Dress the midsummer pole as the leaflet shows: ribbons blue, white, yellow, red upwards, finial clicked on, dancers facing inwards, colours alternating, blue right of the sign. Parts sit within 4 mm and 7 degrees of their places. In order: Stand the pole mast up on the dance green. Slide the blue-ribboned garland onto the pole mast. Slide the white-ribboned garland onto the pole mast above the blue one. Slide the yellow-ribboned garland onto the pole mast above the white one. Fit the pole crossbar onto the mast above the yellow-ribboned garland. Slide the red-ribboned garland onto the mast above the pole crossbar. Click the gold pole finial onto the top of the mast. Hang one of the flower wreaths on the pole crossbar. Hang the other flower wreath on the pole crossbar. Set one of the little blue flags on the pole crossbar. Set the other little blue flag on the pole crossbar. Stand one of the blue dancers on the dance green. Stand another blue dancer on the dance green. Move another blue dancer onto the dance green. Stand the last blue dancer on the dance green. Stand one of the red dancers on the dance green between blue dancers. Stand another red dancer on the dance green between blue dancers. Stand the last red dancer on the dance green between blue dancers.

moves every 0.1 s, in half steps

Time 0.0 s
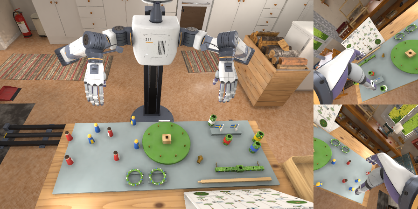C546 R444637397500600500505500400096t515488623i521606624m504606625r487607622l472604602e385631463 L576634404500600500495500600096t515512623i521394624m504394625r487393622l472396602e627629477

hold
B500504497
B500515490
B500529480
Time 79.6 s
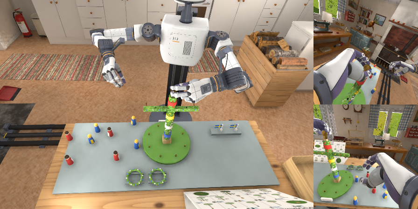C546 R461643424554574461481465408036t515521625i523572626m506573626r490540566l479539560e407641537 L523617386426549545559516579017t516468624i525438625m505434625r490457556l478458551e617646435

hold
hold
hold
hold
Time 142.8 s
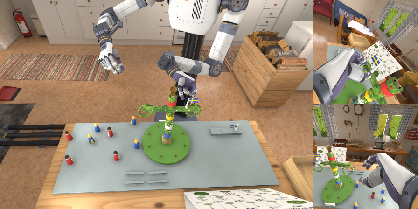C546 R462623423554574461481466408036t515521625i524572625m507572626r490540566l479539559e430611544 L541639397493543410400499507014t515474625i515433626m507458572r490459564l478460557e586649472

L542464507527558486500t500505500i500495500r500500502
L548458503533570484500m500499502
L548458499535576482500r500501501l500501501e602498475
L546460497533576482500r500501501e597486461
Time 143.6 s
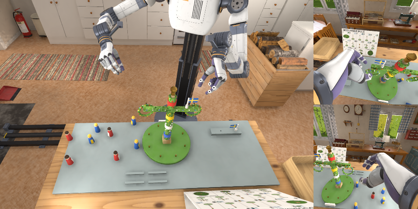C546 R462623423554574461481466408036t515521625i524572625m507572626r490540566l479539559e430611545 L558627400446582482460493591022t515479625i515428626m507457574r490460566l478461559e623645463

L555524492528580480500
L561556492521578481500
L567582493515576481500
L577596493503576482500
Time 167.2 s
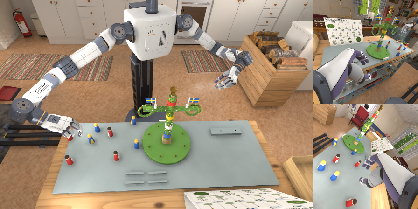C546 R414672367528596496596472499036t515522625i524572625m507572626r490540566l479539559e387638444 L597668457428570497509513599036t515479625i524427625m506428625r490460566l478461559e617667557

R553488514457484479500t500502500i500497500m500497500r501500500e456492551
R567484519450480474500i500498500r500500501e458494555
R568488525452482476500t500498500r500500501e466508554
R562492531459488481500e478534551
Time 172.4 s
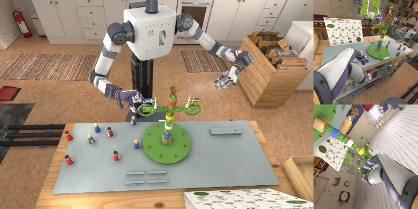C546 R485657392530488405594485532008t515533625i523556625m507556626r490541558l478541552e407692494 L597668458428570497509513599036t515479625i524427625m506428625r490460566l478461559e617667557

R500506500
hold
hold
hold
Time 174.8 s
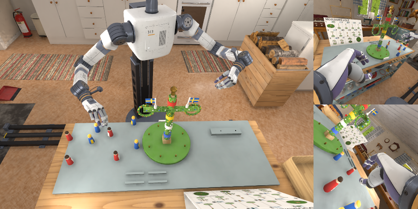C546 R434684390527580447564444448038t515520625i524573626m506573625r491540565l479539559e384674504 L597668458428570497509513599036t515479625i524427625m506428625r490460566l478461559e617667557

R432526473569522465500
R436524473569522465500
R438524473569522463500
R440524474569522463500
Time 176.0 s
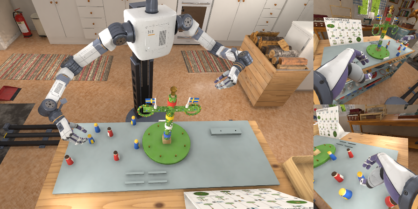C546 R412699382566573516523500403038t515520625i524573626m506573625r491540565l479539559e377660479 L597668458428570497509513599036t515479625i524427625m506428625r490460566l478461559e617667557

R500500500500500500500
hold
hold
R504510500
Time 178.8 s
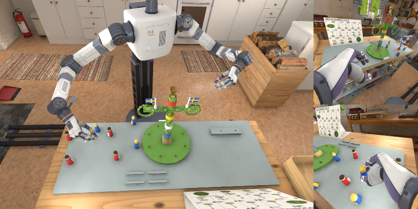C546 R424698384566574515520501402018t515530624i525562626m507563625r490541557l479540552e376660481 L597667458428570497509513599036t515479625i524427625m506428625r490460566l478461559e617667557

R585478512502510500500
R587482512502510500500r500502499
R587484512500508500500e491474489
R587488510500508500500e491472479
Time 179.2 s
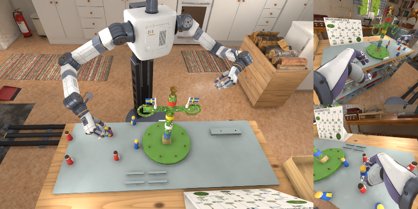C546 R443694387566574511514502401018t515529624i525562626m507563625r490542556l478541551e374656481 L597667458428570497509513599036t515479625i524427625m506428625r490460566l478461559e617667557

R590490508500508500500i498494498r499501500e496478472
R592492509502508500500e505488464
R592496509502508500500e515504463
R590500508500508500500e528530468
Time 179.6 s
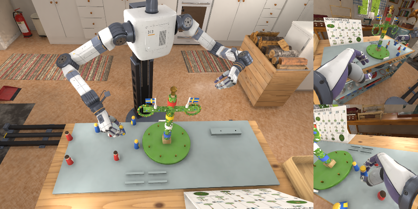C546 R462694389566575508508503400018t515529624i524562626m506563625r490543556l478541551e375653474 L597668458428570497509513599036t515479625i524427625m506428625r490460566l478461559e617667557

R589502512500508500500
R589502516500508500500
R586502524500506500500
R584504532500506500500
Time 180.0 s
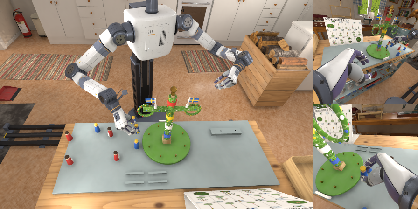C546 R481694393566575505503503400018t515529624i524562626m506563625r490543556l478541551e385666470 L597668458428570498509513599036t515479625i524427625m506428625r490460566l478461559e617667557

R579504538500506502500
R579504544500506502500
R577506548500504500500
R573506551500504500500
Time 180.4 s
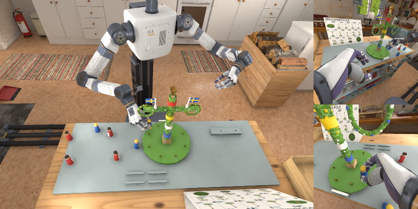C546 R498695402566575502500503400018t515529624i524562626m506563625r490543556l478541551e397679471 L597668458428570497509513599036t515479625i524427625m506428625r490460566l478461559e617667557

R571508551500504500500
R563508545
R542518529500502500500
R519524513
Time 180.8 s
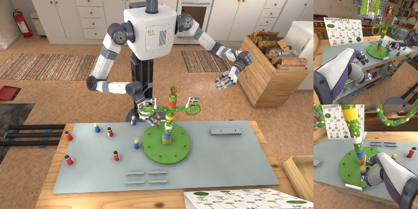C546 R509698410566575500497503400018t515529624i524562626m506563625r490543556l478541551e409689474 L597668458428570497509513599036t515479625i524427625m506428625r490460566l478461559e617667557

R504520504
hold
hold
R500500500
hold
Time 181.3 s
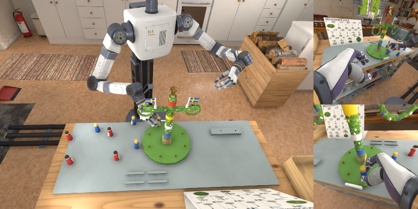C546 R509700410566575500497503400018t515529624i524562626m506563625r490543556l478541551e410689476 L597668458428570497509513599036t515479625i524427625m506428625r490460566l478461559e617667557

R500502500498500504500
R500504500493502508500
R502508500495502508500
R502510500
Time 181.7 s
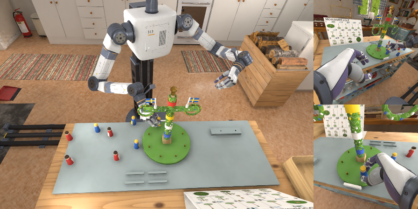C546 R509701410563578498496500400018t515529624i524562626m506563625r490543556l478541551e411690476 L597668458428570497509513599036t515479625i524427625m506428625r490460566l478461559e617667557

R500512500
R500512500498500500500
R500512500
R500512500e496498500
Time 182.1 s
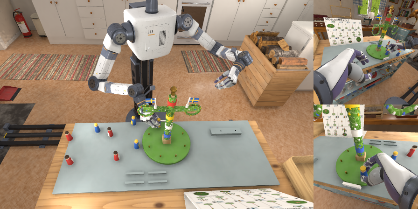C546 R509703410562578497496499400018t515529624i524562626m506563625r490543556l478541551e411690477 L597668458428570497509513599036t515479625i524427625m506428625r490460566l478461559e617667557

R500510500m500498500
hold
hold
hold
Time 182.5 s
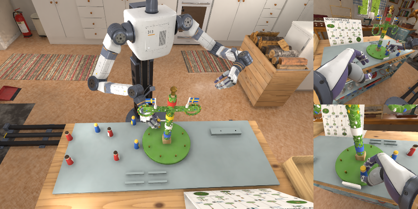C546 R509704410563578497496499400018t515529624i524562626m507563625r490543556l478541551e410690477 L597668458428570497509513599036t515479625i524427625m506428625r490460566l478461559e617667557

Rt501505499i500496499m500499500
Rt500501500i500499500m500499500
Rt500498500i500502500m500502500
Rt500496500i499504500m500504500
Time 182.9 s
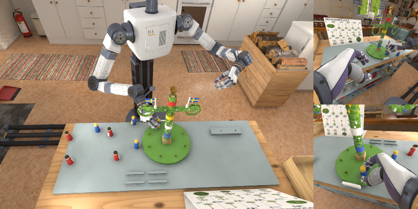C546 R509704410562578497496499400021t515528625i524563626m507564625r490543556l478541551e410690477 L597668458428570497509513599036t515479625i524427625m506428625r490460566l478461559e617667557

Rt500493500i500510500m500509500r500499501l500499501
R498498500t500492500i500510500r500498504l501498503
R488484501t500496500i500506499r500499504l500498505
R474470500r500499503l500499503
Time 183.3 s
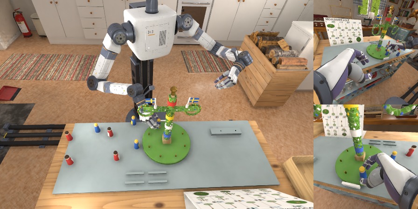C546 R507702410563578497496499400037t515521625i524573626m507572625r490541560l478539555e409690477 L597668458428570497509513599036t515479625i524427625m506428625r490460566l478461559e617667557

R460468499502498500500r500499505l500500502
R446476496506494500500t500499500i500501500m500501500r500499505l501500502
R420480490508488499500 L500500500
R397480485510482497500
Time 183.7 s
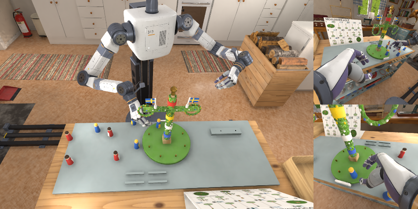C546 R494697409563578504502503400038t515520625i524573625m507573625r490540565l479539557e397681475 L597668458428570497509513599036t515479625i524427625m506428625r490460566l478461559e617667557

R379480483512480497500r500500501l500500502
R373480483510480497500e387348506
R373482481508482497500l500500502e420386530
R377484479506486494500e454438549
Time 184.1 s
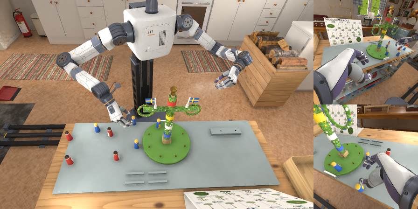C546 R467693406563576518516510402038t515520625i524573625m507573625r490540566l478539559e374653478 L597668458428570497509513599036t515479625i524427625m506428625r490460566l478461559e617667557

R375488479502488494500e476478558
R371492481498488496500e490504559
R369498483496486496500
R371504485494484494500
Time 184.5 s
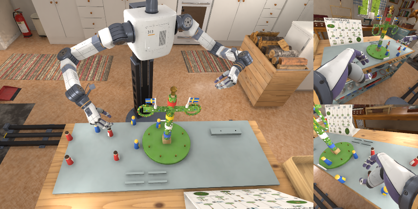C546 R439692402564573523525508403039t515520625i524573625m507573625r490540566l478539559e371653489 L597668458428570497509513599036t515479625i524427625m506428625r490460566l478461559e617667557

R376512489492484493500
R388516492490484493500
R410516494492486493500
R438518496494490496500
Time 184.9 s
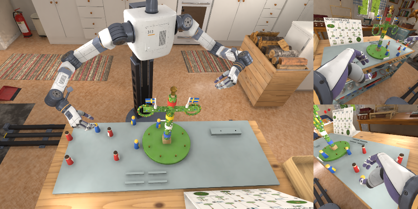C546 R417694400566571525535501406039t515520625i524573625m507573625r490540566l478539559e374659492 L597668458428570497509513599036t515479625i524427625m506428625r490460566l478461559e617667557

R474526500
R502532504
R510522503
hold
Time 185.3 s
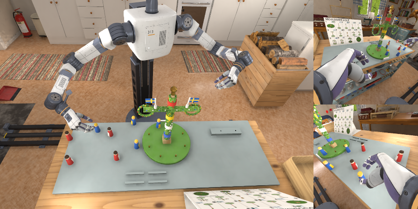C546 R417699400565571525536500407039t515520625i524573625m507573625r490540566l478539559e375661492 L597668458428570497509513599036t515479625i524427625m506428625r490460566l478461559e617667557

hold
hold
R502510502e498496500
R504518502
R506524502
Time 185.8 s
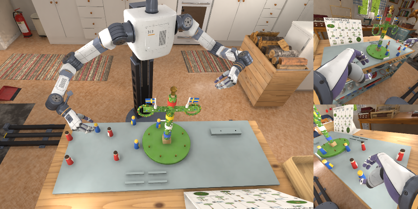C546 R417702401565572525536500407039t515520625i524573625m507573625r490540566l478539559e375661492 L597668458428570497509513599036t515479625i524427625m506428625r490460566l478461559e617667557

R508526501
R512530503
R514532505
R514526507498500500500
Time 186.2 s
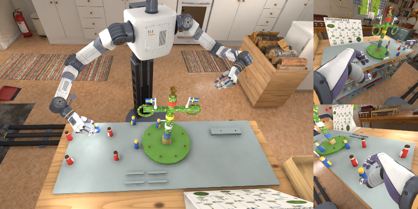C546 R420708402565572525536500407039t515520625i524573625m507573625r490540566l478539559e377664492 L597668458428570497509513599036t515479625i524427625m506428625r490460566l478461559e617667557

R510518505t500506500i500495500m500495500
R506510502
Rt500506500i500495500m500495500
Rt500505500i500495500m500494500
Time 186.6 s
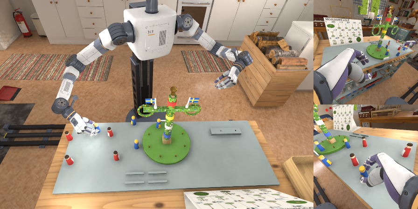C546 R421710402565572525536499407027t515526625i524568625m507568625r490540566l478539559e378665492 L597668458428570497509513599036t515479625i524427625m506428625r490460566l478461559e617667557

Rt500505500i500495500m500495500
Rt500505500i500495500m500494500
Rt500502500i500495500m500499500
Rt500500499i500495500
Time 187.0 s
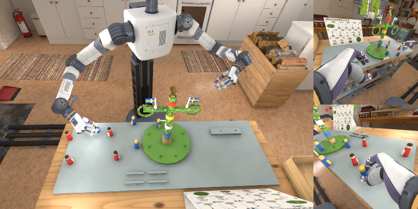C546 R421710402565572524536499407021t515528625i524563626m507564626r490540566l478539559e378665493 L597668458428570497509513599036t515479625i524427625m506428625r490460566l478461559e617667557

Rt500505499i500499500m500497499
Rt501511497i499498499m499495498r500500498l501500499
Rt501512497r500500497l501500497
Ri499496498
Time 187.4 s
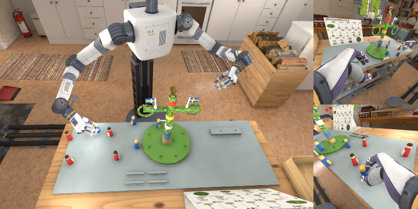C546 R421710402565572525536499407019t515530624i524564626m506564626r490540564l479539557e378665493 L597668458428570497509513599036t515479625i524427625m506428625r490460566l478461559e617667557

Rt501509498m500495498r500500497l501500497
R500496500t500508498r500500497l501500498
R500478500l501500498
R502456498r500500497l500500498
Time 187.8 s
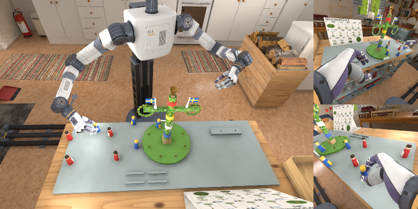C546 R421707402565572525536499407019t515530624i524563625m506564625r490540561l479539555e377664493 L597668458428570497509513599036t515479625i524427625m506428625r490460566l478461559e617667557

R509454491t500508498l500501498
R519462481500498500500i500497499r500501498
R537472463l500501499e495484458
R552478446500496500500l500501499e500484438
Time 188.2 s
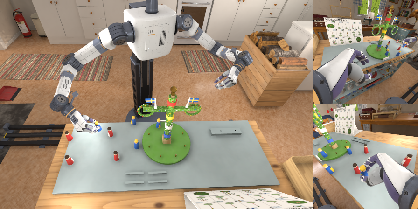C546 R426699396565572525537499407019t515530624i524563625m506564625r490540559l479540553e375661488 L597668458428570497509513599036t515479625i524427625m506428625r490460566l478461559e617667557

R561482436500496500500e509486426
R561482434498496500500i499496499r500501499e515490425
R561484436t500509498e521492427
R563486438498498500500r500501499
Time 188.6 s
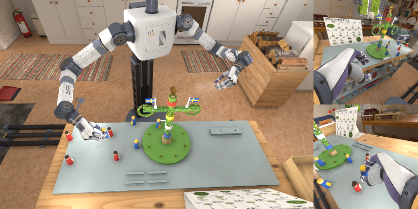C546 R439696383564572527540499408019t515530624i524563625m506564625r490541558l478541552e378659473 L597667458428570497509513599036t515479625i524427625m506428625r490460566l478461559e617667557

R567486439498496500500r499501499l500500499
R566490443
R570490447498498500500
R576492451498496500500
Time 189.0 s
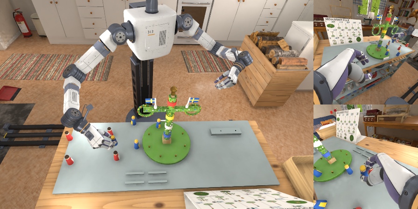C546 R454694371563572528543498410019t515530624i524563625m506564625r490542557l478541552e387660458 L597668458428570498509513599036t515479625i524427625m506428625r490460566l478461559e617666557

R579494456498496500500
R581498462498496500500
R585500468498496500500
R586500472
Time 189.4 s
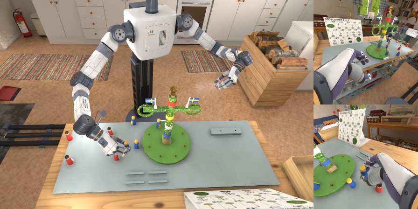C546 R472693363562572530546497411019t515530624i524563625m506564625r489542557l478541551e400664447 L597668458428570498509513599036t515479625i524427625m506428625r490460566l478461559e617666557

R586502478498496500500
R585504484
R587506488500496500500
R589508490500496500500
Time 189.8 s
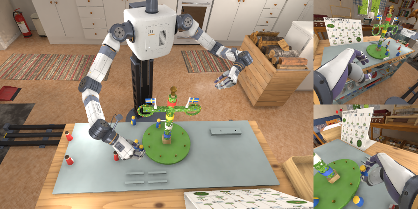C546 R490694360562572532549497413019t515530624i524563625m506564625r489542557l478541551e413666440 L597668458428570497509513599036t515479625i524427625m506428625r490460566l478461559e617666557

R591508492498496500500
R591506494498494500500
R588506496498494500500
R588506498498494500500
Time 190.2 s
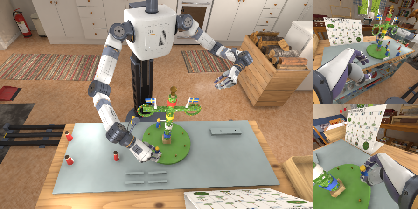C546 R509696359560572534552496415019t515530624i524563625m506564625r489542557l478541551e426668435 L597668458428570497509513599036t515479625i524427625m506428625r490460566l478461559e617666557

R590506504500492500500
R587504510500490500500
R583504514498490500500
R573508515498490500500e549494489
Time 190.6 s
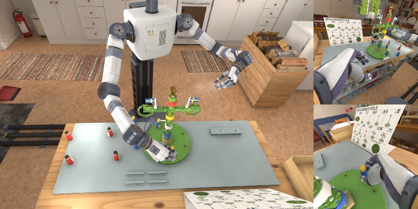C546 R527697361558572538559496419019t515530624i524563625m506564625r489542557l478541551e440667432 L597668458428570497509513599036t515479625i524427625m506428625r490460566l478461559e617666557

R547516511
R522522504
R504518500500500500500
hold
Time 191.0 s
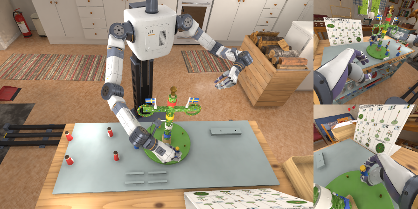C546 R532700362557572539560496420019t515530624i524563625m506564625r489542557l478541551e445667431 L597668458428570497509513599036t515479625i524427625m506428625r490460566l478461559e617667557

hold
hold
R500502500500500502500
R500508498500502506500
R500510498499502508500
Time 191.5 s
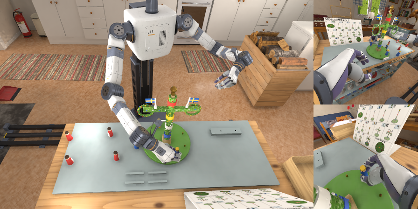C546 R532702362555574538560497420019t515530624i524563625m506564625r489542557l478541551e445667431 L597668458428570497509513599036t515479625i524427625m506428625r490460566l478461559e617667557

R500510500
R500512500
R500512502
R500512500
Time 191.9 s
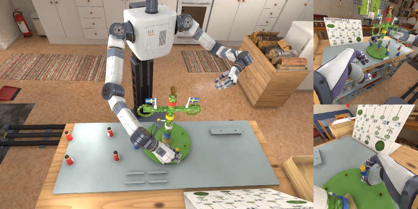C546 R532704362554575538560498420019t515530624i524563625m506564625r489542557l478541551e446667431 L597668458428570497509513599036t515479625i524427625m506428625r490460566l478461559e617667557

R500508500
R500504500
hold
hold
R500500500502500500500t500506499i500497500m500497499
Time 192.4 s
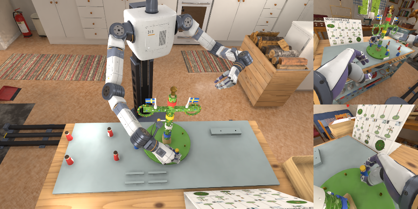C546 R532705362554575538560498420019t515530624i524563625m506564625r489542557l478541551e446667431 L597668458428570497509513599036t515479625i524427625m506428625r490460566l478461559e617667557

Rt500501500i500499500m500499500
Rt500498500i500502500m500502500
Rt500497500i500504500m500504500
R500500500t500493500i500507500m500507500r500500501l500500501
